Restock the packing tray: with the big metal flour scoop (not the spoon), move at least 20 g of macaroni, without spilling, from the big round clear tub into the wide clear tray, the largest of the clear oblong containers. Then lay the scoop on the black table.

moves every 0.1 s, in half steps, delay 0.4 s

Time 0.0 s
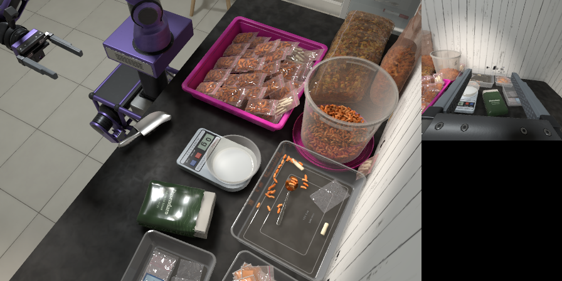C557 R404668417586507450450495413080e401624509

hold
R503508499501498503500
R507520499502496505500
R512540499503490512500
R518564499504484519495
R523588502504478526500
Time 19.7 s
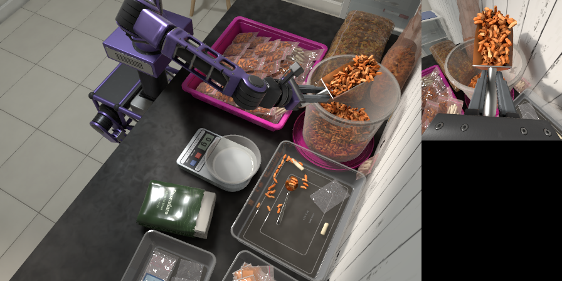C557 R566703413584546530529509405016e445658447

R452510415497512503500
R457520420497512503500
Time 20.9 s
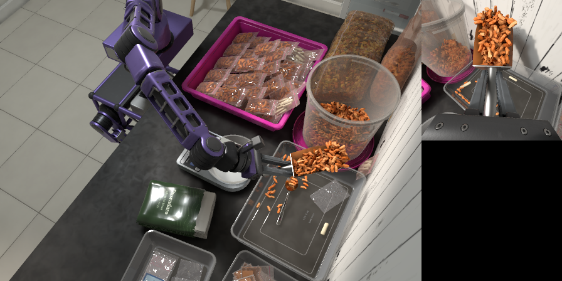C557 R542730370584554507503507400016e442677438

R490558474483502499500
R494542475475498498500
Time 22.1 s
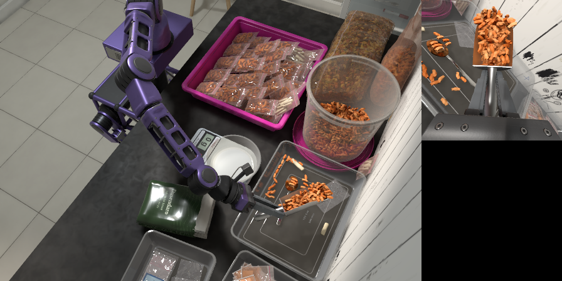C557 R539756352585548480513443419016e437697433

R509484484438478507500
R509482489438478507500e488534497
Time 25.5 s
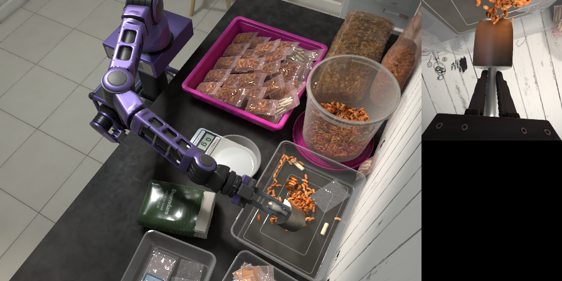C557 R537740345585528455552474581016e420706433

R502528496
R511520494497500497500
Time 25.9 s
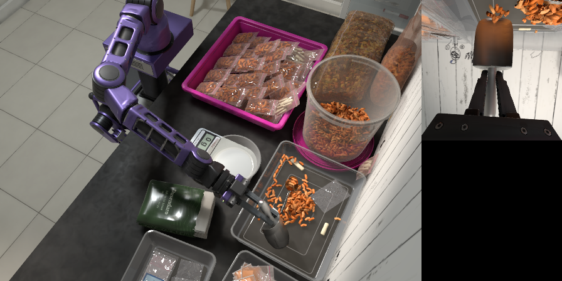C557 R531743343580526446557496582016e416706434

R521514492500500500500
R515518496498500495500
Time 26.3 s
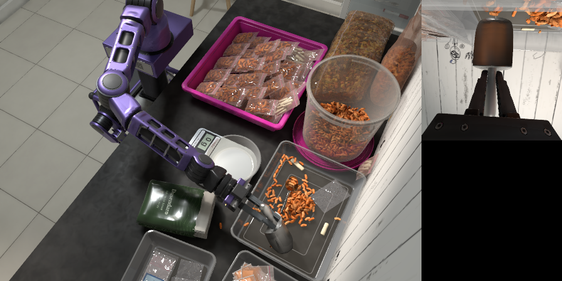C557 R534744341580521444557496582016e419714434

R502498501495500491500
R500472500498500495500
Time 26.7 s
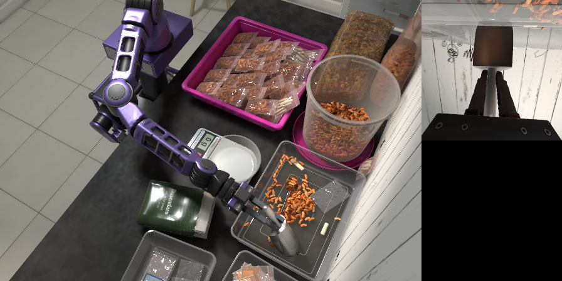C557 R536746340582512444557495582016e420728436

R501466503518504493500
R502480505541508486500
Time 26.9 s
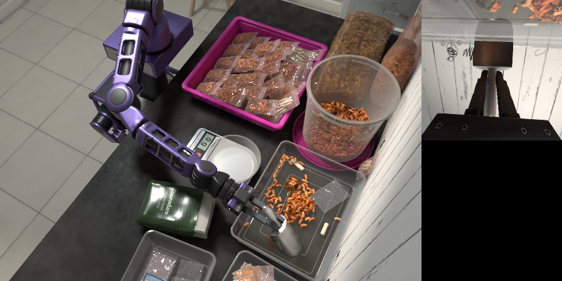C557 R536743340582509444557495582016e420728436

R499486508562512479500
R498490510572514475500
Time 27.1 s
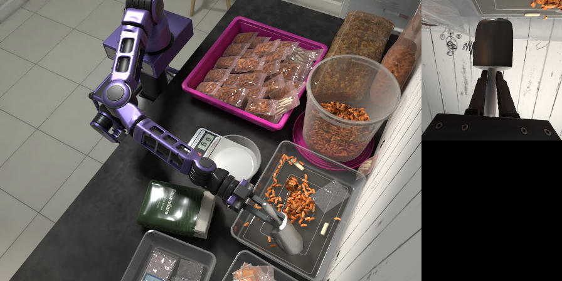C557 R536738340582510443557492581016e418722435

R500494509575516474500
R502494510575516474500
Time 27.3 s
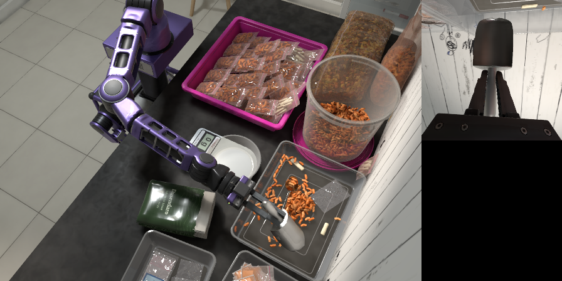C557 R536735341581514443559478578016e418713434

R501492512575514474500
R501492513577514475500
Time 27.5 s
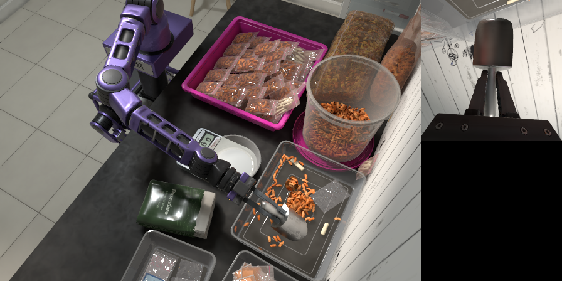C557 R536734342580522444559452565016e419702434

R502490514575514474500
R502490514575516474500
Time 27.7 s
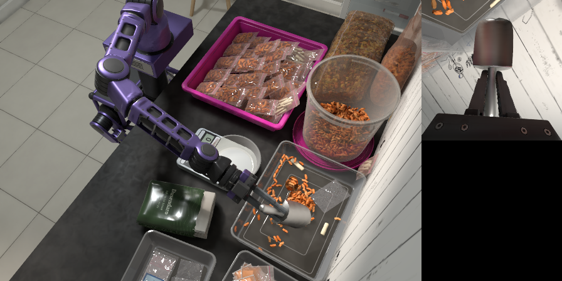C557 R536734343579529446556430545016e422693434

R502490514575516474500e532472506
R504488515574514476500e531484505
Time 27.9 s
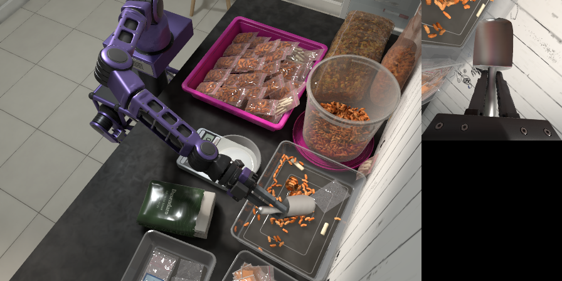C557 R536733345580537452550416519016e426685435

R502490516575514479500
R494484528574516487500
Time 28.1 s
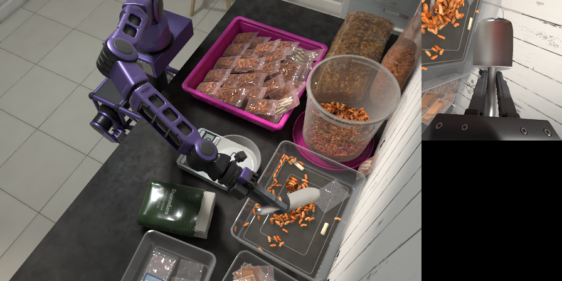C557 R536732346581541459542409491016e430680436

R483480538571516497500
R474474548570512505500
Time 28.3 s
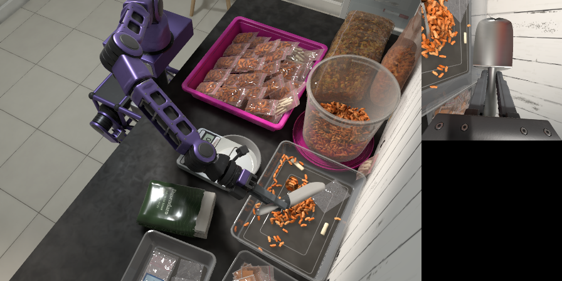C557 R537731348583544466532412464016e433678437

R472476553571510512500
R470474557570510514500
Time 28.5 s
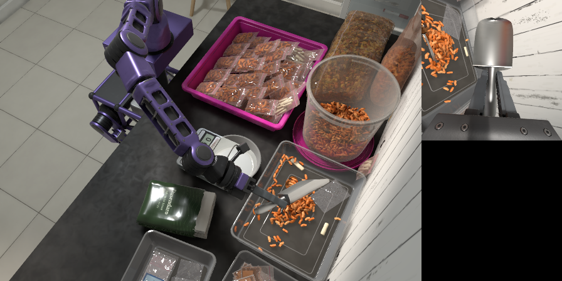C557 R536730351584548475524425439016e436676438

R471472555569510513500
R476478544557508510500
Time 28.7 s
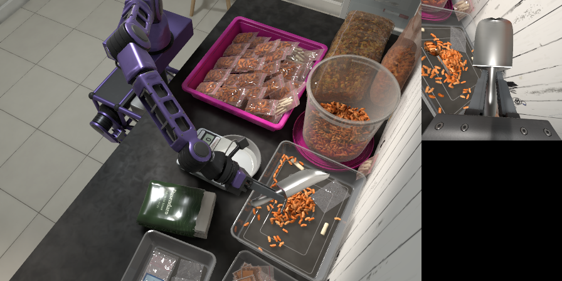C557 R534727356582554484522444420016e439671440

R484484532538506508500
R492494518520502504500
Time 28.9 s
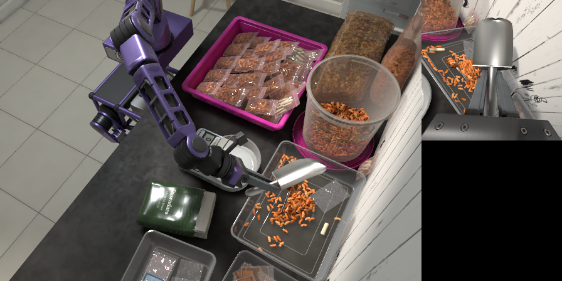C557 R530724362579561497521468407016e442668442

hold
R498502499503500499500
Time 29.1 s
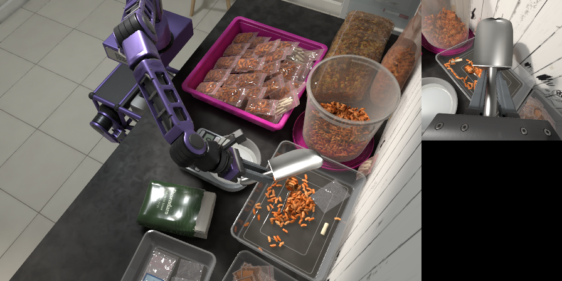C557 R527721367577564508518491402016e444668442

hold
hold
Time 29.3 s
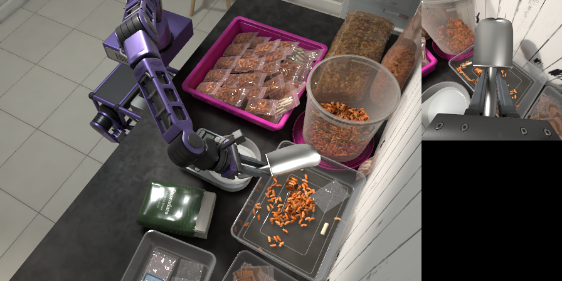C557 R527720369575565512517499401016e444668442

R492502508
R480506515497498501500
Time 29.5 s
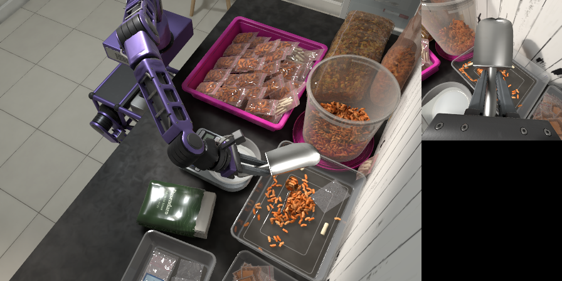C557 R526721369575564513517500401016e445669442

R462510527497496503500
R448516538498492504500
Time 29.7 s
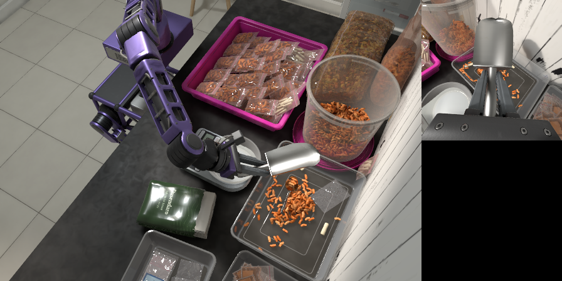C557 R526721369576564513517500401016e444669442

R430518550497490503500
R418524557496490505500e436448531
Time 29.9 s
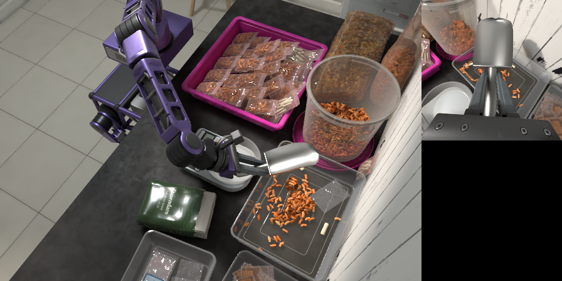C557 R524721371575565513517500401016e442666443

R411524563498490505500e437452533
R411526563498488505500e446458537
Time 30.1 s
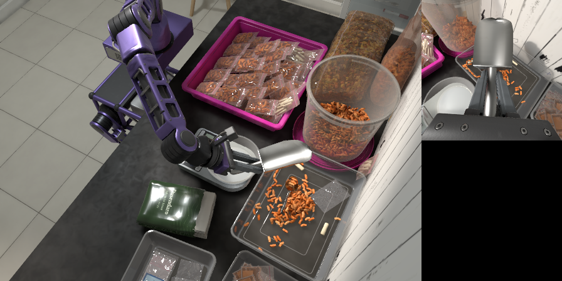C557 R519723375574566514520499402016e438661445

R412526566496488505500e452462538
R412526566496488505500e455464537
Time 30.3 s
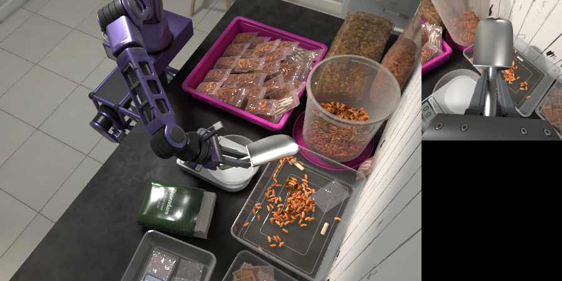C557 R510726381572567515523497403016e431655448

R411526563498488505500e460468537
R411526563498488505500e462472536
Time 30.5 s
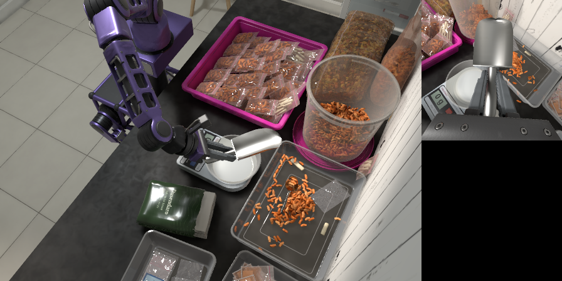C557 R500728388571569517527496404016e425650453

R411526563498488505500e464476537
R411526563498488505500e467478536
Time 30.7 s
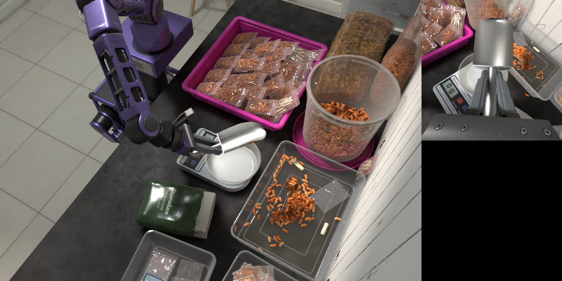C557 R490731396569570519531495405016e419646457

R411526563498488505500e469480535
R411526563498488505500e472482533
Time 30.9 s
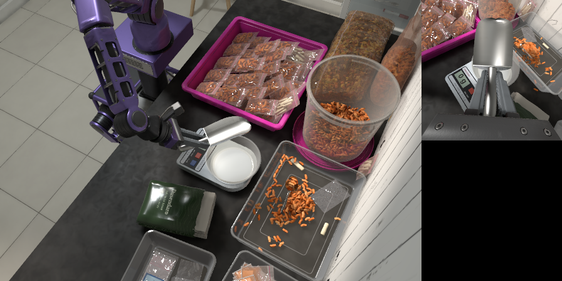C557 R480734403566572521535494407016e415643461

R413530562498488505500e474486530
R418534557498488505500e475490526
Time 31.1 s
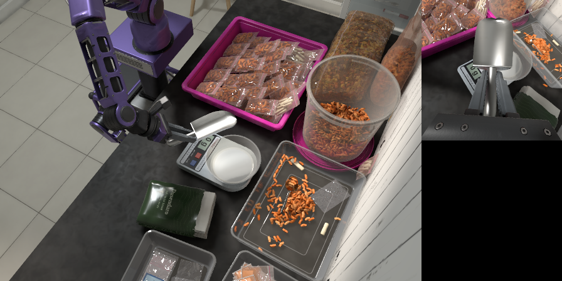C557 R471737410564574522540494408016e411640465

R426544553498492505500e475498517
R434556545498494505500
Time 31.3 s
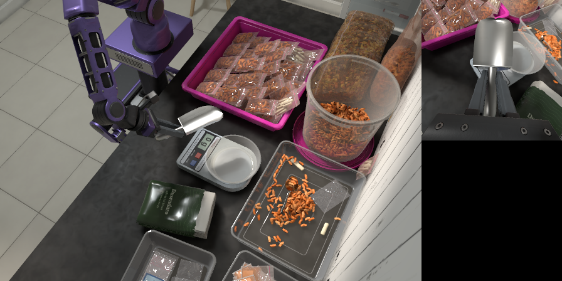C557 R461740417561575524544493410016e408638469

R447566536497496507500
R457574529497498507500
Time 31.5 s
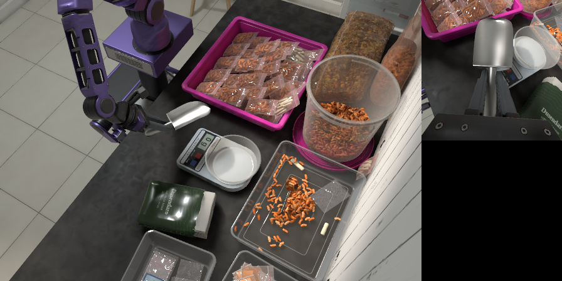C557 R452744423559577526548493412016e405637472

R468572523498500505500
R476566514498502504500
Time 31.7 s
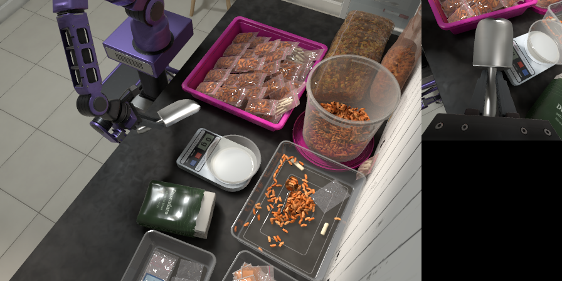C557 R444750429557578526550493413016e402637473

R488556508498500504500
R493548506
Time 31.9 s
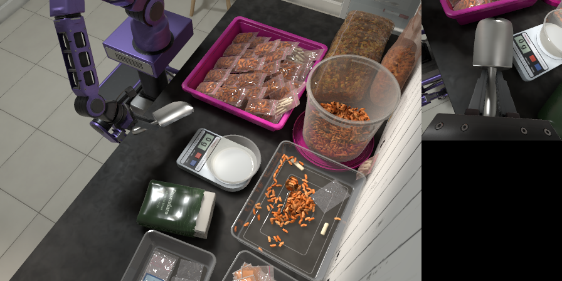C557 R440758432554580526551493414016e400640472

R497538501e483524484
R498528499
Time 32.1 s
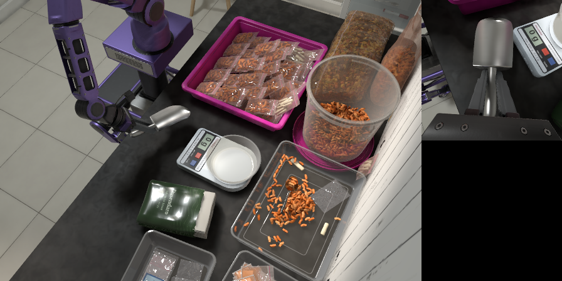C557 R437766434554581525550493414016e398643469

R500518500
R500512500
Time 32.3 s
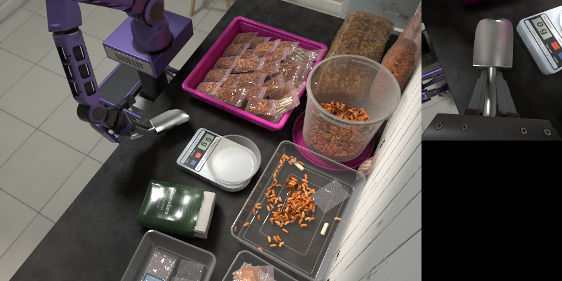C557 R436771434553581525551493414016e396646467

hold
R500502500
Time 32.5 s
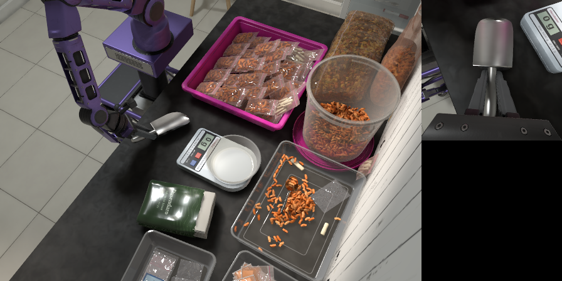C557 R436774434553581525551493414016e395648465

hold
hold
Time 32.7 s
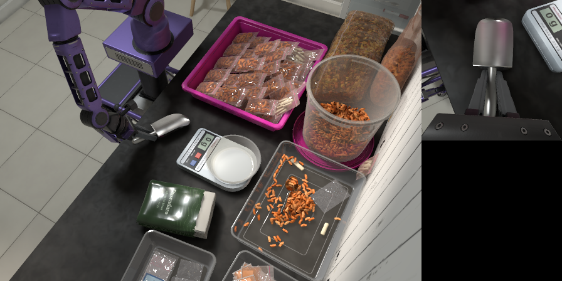C557 R436776434553581525551493414016e394649464

R500502500499500502526
hold
